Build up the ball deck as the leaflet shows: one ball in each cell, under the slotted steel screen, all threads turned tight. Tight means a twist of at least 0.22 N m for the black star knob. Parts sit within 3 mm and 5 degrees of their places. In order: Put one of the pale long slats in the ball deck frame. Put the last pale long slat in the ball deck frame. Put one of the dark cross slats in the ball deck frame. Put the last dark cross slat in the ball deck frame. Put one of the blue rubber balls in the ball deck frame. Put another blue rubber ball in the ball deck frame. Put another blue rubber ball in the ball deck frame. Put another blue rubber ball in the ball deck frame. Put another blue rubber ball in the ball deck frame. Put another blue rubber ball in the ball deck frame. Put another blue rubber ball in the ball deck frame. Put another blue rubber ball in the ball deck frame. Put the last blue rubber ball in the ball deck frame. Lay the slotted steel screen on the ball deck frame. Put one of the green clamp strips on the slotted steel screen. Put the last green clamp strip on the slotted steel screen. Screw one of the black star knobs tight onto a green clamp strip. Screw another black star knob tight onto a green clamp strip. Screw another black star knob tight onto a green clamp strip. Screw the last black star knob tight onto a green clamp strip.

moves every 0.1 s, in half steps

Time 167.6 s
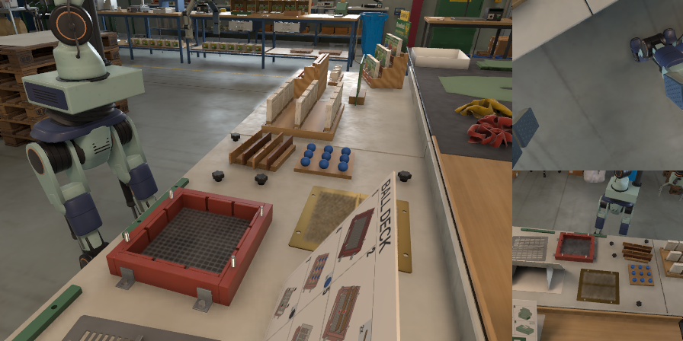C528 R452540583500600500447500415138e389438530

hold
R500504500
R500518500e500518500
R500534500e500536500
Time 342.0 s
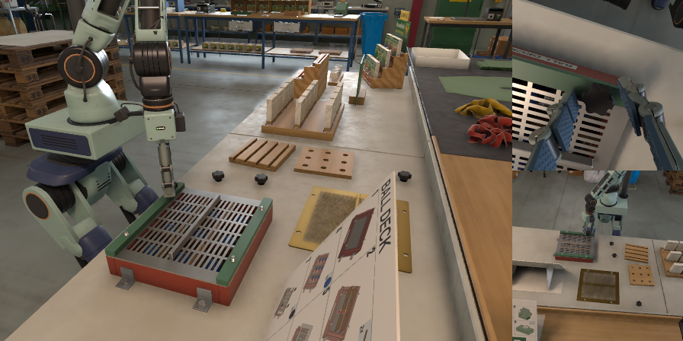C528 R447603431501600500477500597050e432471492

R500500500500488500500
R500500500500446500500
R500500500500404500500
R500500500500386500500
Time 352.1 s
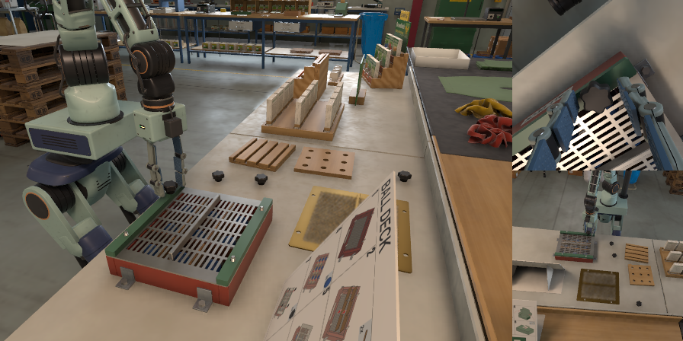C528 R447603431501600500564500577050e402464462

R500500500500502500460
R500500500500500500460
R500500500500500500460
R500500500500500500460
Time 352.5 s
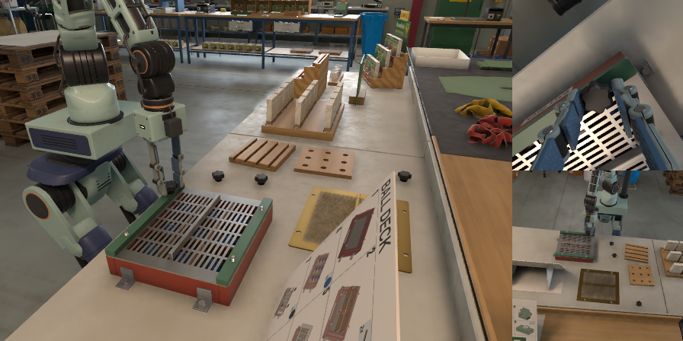C528 R446603431501600500564500577032e402464462

R501500502500500500468
hold
R501500502500510500500e497502495
R501500502500550500500e497502495
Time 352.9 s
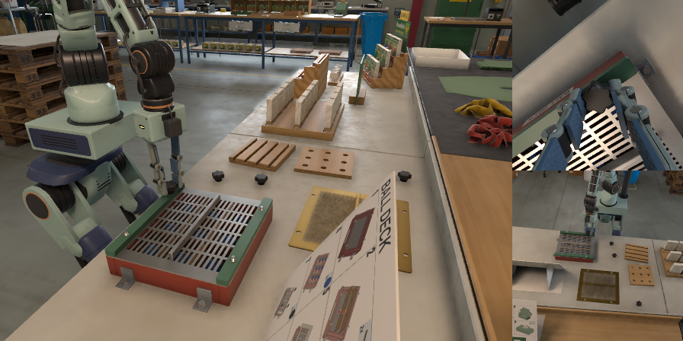C528 R446603431501600500566500575031e402464461

R500500500503592501500
R500500500503608501500
R500500500502610499500
R500500500502610499500
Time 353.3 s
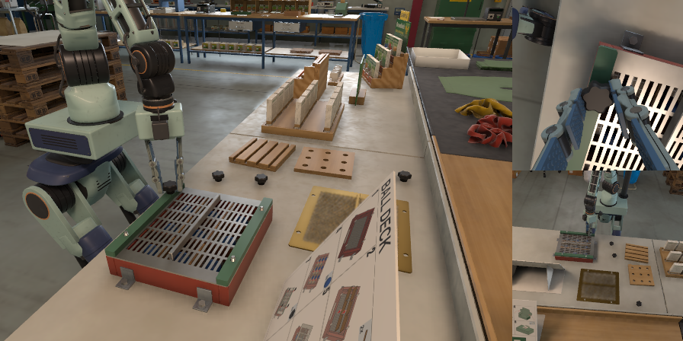C528 R446603431501600499600499510031e403464463

R500500500503612501500
R500500500502610499500
R500500500502612499500
R500500500502612499500
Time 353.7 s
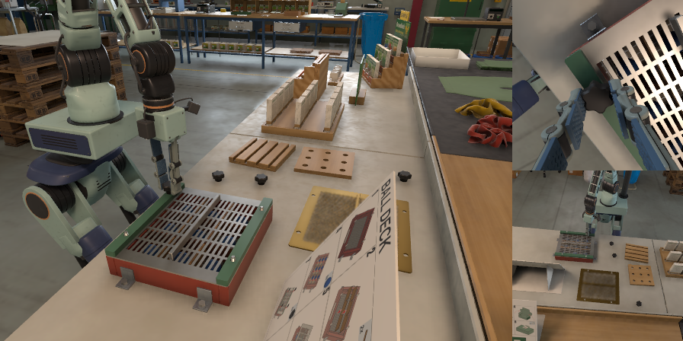C528 R446603431501600499573499432031e406463466

R500500500502610499500
R500500500502612499500
R500502500502610499500
R500502500502610499500
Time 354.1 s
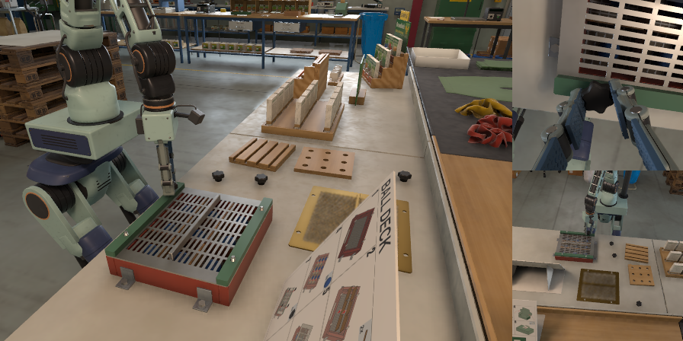C528 R446603431500600499499499400031e409463469

R500502500502610499500
R499502498502610499500
R499502498502612499500
R499502498502612499500
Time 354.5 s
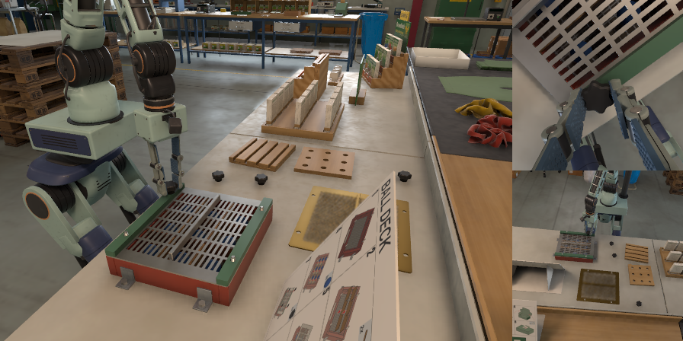C528 R447603431500600500425500433031e412464472

R497502499501610497500
R497502499501612497500
R497500499500612500500
R497500499500608500500
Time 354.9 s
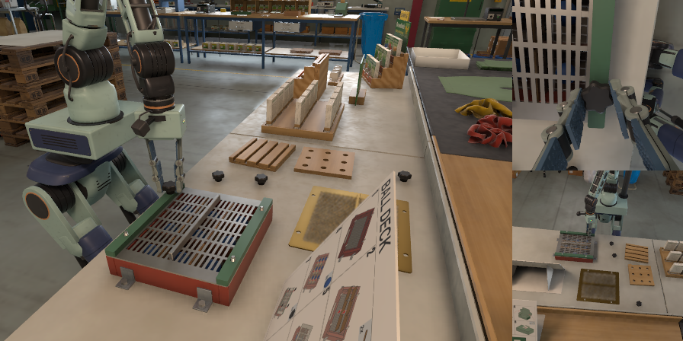C528 R447603431501600500401501510031e415464475

R496500497500612500500
R496500497500612500500
R496500497500608500500
R496500497500588500500
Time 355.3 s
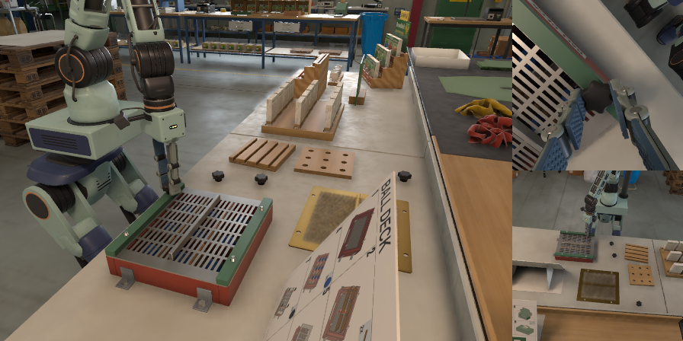C528 R447603431501600500440500580031e419465478

R496500497500564500500
R496500497500536500500
hold
hold
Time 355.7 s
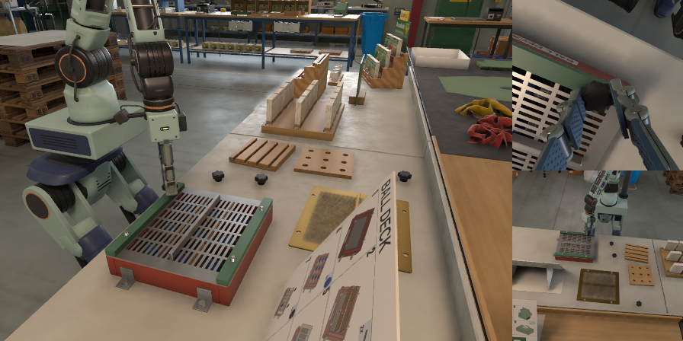C528 R447603431501600500465500594031e420465480

R496500497500504500517
hold
R497500499
hold
